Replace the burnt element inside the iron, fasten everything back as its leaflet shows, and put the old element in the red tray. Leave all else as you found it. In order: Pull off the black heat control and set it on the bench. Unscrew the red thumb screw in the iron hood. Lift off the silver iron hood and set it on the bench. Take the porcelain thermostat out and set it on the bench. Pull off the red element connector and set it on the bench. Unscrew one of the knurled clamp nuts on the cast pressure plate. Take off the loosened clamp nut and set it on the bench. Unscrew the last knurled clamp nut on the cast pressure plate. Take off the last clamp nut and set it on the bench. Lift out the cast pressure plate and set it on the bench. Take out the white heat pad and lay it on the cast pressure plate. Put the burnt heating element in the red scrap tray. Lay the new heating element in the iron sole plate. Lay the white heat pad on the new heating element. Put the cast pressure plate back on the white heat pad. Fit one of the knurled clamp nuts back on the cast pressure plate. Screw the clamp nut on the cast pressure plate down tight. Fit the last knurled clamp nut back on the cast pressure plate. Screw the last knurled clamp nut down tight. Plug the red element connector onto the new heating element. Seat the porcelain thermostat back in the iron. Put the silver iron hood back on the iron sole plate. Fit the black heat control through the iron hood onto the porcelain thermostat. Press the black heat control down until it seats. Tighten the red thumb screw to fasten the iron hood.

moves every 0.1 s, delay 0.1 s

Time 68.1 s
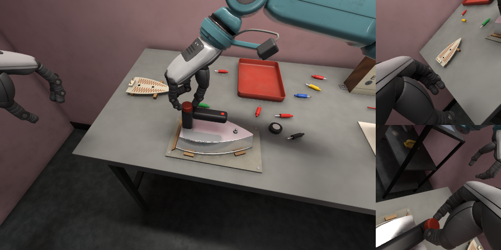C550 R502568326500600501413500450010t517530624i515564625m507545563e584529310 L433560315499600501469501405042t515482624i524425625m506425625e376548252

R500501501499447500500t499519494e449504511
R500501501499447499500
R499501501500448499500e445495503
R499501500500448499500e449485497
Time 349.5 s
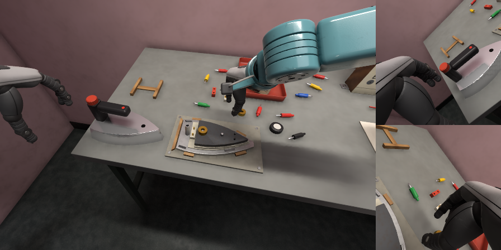C550 R535582341501600499470501595020t515522625i515571625m506543574e610513293 L433565312500600500482500402084t515503624i524404625m507403625e373537245

R524509519500470501500e523522487
R516506513500479500500e515521493
R508503506e507511497
hold
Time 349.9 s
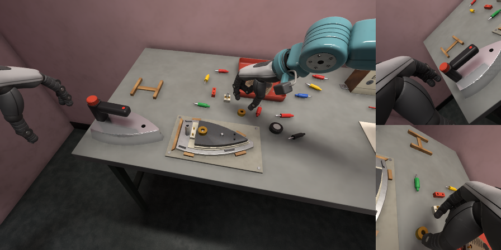C550 R543585348500600500436500577020t515522625i515571625m506543574e617519289 L433564312500600500482500402084t515503624i524404625m507403625e373537245

hold
R500500500500500500500
hold
R500500500
R500502500
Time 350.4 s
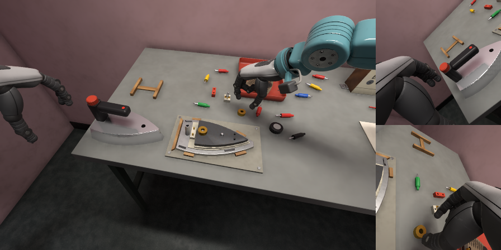C550 R543585348500600500436500577020t515522625i515571625m506543574e617519289 L433564312500600500482500402084t515503624i524404625m507403625e373537245

R500511499
R500520499
R500526499
R500524500
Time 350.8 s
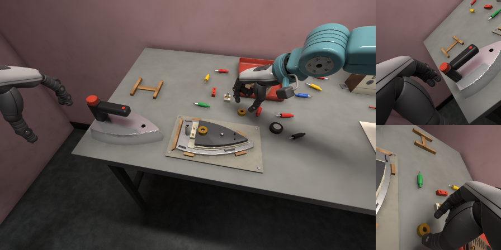C550 R543590348500600500436500577020t515522625i515571625m506543574e616522290 L433564312500600500482500402084t515503624i524404625m507403625e373537245

R500515500501500500500
hold
hold
hold
